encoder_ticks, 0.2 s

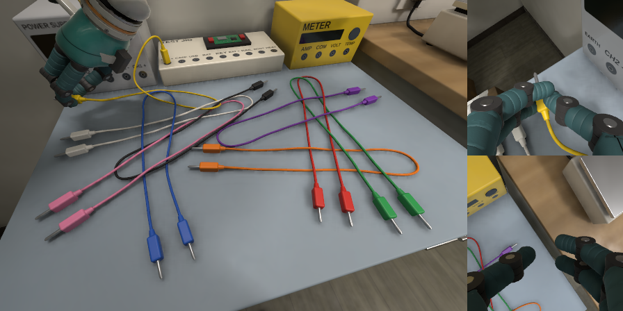R joints 65 81 -45 108 -105 104 -22, 451 -420 232, 15 -32 -94, -51 -84 20, 18, tips 0 -18 145, 12 18 147, -12 17 147. L joints 98 19 -113 70 -100 93 35, 515 170 55, 17 72 -67, 81 -49 -31, 0, tips 0 7 145, 12 0 143, -12 -13 148. Torso joints 487. Base. Head -15 52. Camera 181 -19 236, 59 -15 -79, -25 -97 0
2786,2970,1541,3274,851,3228,1798,18,0,-18,145,12,18,147,-12,17,147,3158,2260,759,2845,905,3107,2447,0,0,7,145,12,0,143,-12,-13,148,487,0,0,2048,1882,2643

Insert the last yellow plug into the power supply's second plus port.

2786,2970,1540,3274,851,3228,1798,18,0,-18,145,12,18,147,-12,18,146,3164,2270,761,2862,904,3103,2442,0,0,-5,139,12,3,142,-12,5,140,487,0,0,2048,1884,2643
